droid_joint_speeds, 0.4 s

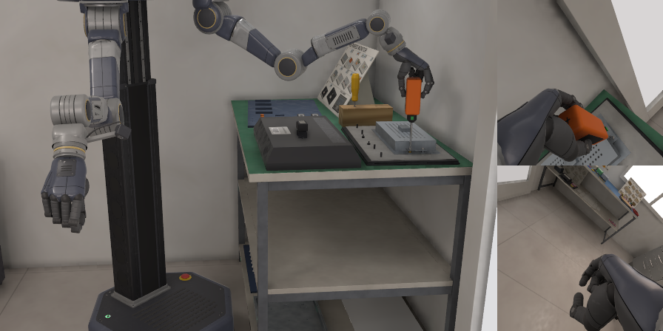R joints 42 49 6 52 -2 -64 -4, 532 -634 78, 0 0 -100, 73 -69 0, 4, tips 18 33 106, 18 61 108, 7 43 74, -10 40 66, -22 39 60. L joints 22 65 -4 48 -5 -77 13, 687 443 204, 0 0 -100, -85 -53 0, 38, tips 12 -19 124, 24 -72 126, 7 -72 125, -10 -43 57, -22 -41 52. Torso joints 619. Base. Camera 1451 -1200 525, -62 72 -30, 76 65 -1

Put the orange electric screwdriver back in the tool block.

[0.00, 0.00, 0.00, 0.00, 0.00, 0.00, 0.00, 0.95, 0.000, 0.000, 0.000, 0.000, 0.000, 0.000, 0.000, 0.000, 0.000, 0.000, 0.000, 0.000, 0.000, 0.000, 0.000, 0.00, 0.00, 0.00, 0.01, -0.01, 0.00, 0.01, 0.78, 0.015, -0.077, -0.031, -0.004, 0.038, -0.012, -0.004, 0.034, -0.015, 0.000, 0.003, 0.003, -0.001, 0.000, 0.003, 0.000, 0.000, 0.000, 0.000]
